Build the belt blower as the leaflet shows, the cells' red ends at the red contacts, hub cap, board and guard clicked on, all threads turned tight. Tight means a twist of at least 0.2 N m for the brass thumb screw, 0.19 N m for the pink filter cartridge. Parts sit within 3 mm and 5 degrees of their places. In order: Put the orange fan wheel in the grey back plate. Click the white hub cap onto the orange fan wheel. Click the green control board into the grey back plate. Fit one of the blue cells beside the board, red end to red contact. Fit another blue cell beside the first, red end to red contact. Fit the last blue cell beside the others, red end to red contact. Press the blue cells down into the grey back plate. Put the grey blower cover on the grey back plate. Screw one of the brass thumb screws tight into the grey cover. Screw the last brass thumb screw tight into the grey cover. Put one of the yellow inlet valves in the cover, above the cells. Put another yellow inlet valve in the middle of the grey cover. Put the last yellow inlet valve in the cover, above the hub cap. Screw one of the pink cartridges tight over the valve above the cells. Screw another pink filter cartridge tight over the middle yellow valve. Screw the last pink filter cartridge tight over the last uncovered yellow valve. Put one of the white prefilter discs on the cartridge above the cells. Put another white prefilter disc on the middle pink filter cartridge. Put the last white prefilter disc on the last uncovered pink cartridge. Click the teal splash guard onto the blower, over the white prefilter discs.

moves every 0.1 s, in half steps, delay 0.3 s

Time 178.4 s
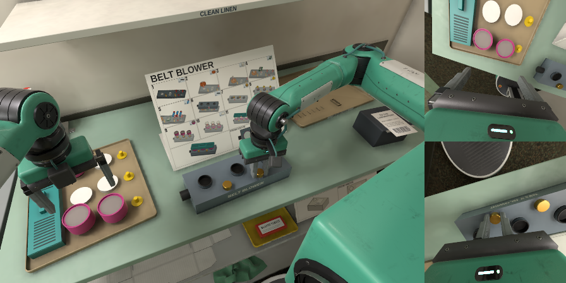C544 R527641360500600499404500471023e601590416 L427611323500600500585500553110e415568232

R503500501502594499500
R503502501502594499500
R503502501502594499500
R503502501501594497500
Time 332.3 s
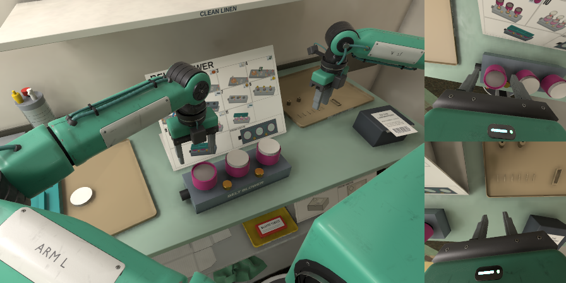C544 R583627418500600500582500557034e673587401 L480624360500600500591500541073e420567289

L371532483e484520436
L374534484e489518445
L374532484
L374534484
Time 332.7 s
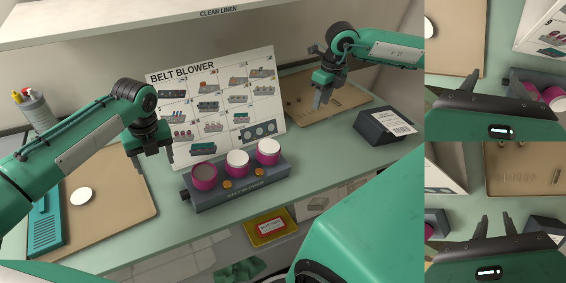C544 R583626418500600500582500557034e673587401 L453630357500600500591500541073e415573272

L374536484502500499500
L382534487
L392530489e499510494
L412526490e500504500
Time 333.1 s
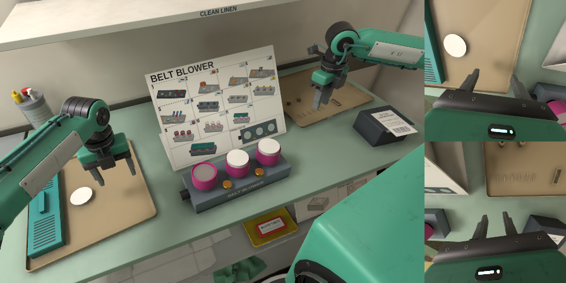C544 R583626417500600500582500557034e673587402 L426637353500600499591500541073e413577262

L434518492
L462510496
hold
hold
